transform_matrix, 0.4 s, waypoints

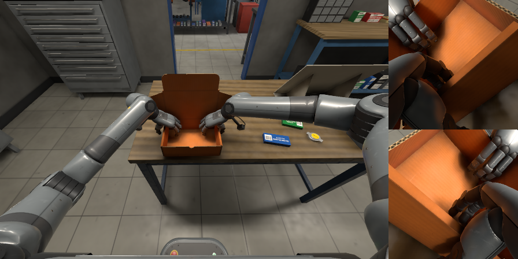R 605 -92 829, 17 -8 -98, 4 100 -7, 66, tips 17 5 123, 27 88 125, 6 88 124, -16 89 121. L 602 131 828, 16 9 -98, -6 100 8, 66, tips 17 -6 123, 27 -88 124, 6 -88 124, -16 -88 121. Base. Head 0 49. Camera 128 0 1390, 66 0 -75, 0 -100 0
right matrix: -0.984 0.038 0.174 0.605 0.024 0.996 -0.080 -0.092 -0.176 -0.075 -0.981 0.829; gripper: 0.066; thumb: 0.017 0.005 0.123; index: 0.027 0.088 0.125; middle: 0.006 0.088 0.124; ring: -0.016 0.089 0.121
left matrix: -0.986 -0.057 0.159 0.602 -0.044 0.995 0.088 0.131 -0.164 0.080 -0.983 0.828; gripper: 0.066; thumb: 0.017 -0.006 0.123; index: 0.027 -0.088 0.124; middle: 0.006 -0.088 0.124; ring: -0.016 -0.088 0.121
base: 0.000 0.000 0.000
head: 0.001 0.850

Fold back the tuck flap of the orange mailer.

right matrix: -0.983 0.048 0.176 0.622 0.032 0.995 -0.089 -0.092 -0.179 -0.082 -0.980 0.830; index: 0.027 0.087 0.125; middle: 0.006 0.089 0.125; ring: -0.016 0.088 0.121
left matrix: -0.986 -0.052 0.158 0.621 -0.038 0.995 0.087 0.130 -0.162 0.080 -0.984 0.828; index: 0.028 -0.088 0.124
head: 0.012 0.851
